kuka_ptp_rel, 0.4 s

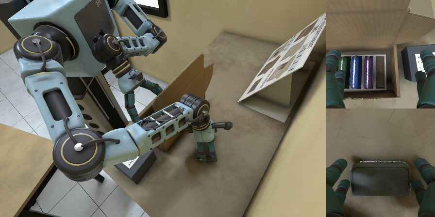R joints 61 53 -85 100 58 -67 143, 502 -235 39, 24 0 -97, 1 -100 0, 99, tips 19 -57 131, 19 58 132, -19 59 131, -19 -59 131. L joints 42 -14 -81 110 12 -106 150, 294 -192 195, 48 -31 -82, -54 -84 0, 112, tips 19 66 131, 19 -66 131, -19 -66 132, -19 66 131. Torso joints 720. Base. Camera 481 -553 659, -23 59 -78, 97 17 -16

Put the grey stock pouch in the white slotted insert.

R: PTP_REL {A1 -0.94, A2 -0.84, A3 -0.14, A4 -1.53, A5 -0.64, A6 1.05, A7 -0.22}
R: GRIP(84.6)
R: SET_thumb({thumb_x 0.0, thumb_y 2.3, thumb_z 1.3})
R: SET_index({index_x 0.0, index_y -5.5, index_z 2.3})
R: SET_middle({middle_x 0.0, middle_y -7.2, middle_z 2.4})
R: SET_ring({ring_x 0.0, ring_y 5.5, ring_z 2.4})
L: PTP_REL {A1 0.02, A2 -0.02, A3 0.05, A4 -0.12, A5 0.04, A6 0.06, A7 -0.05}
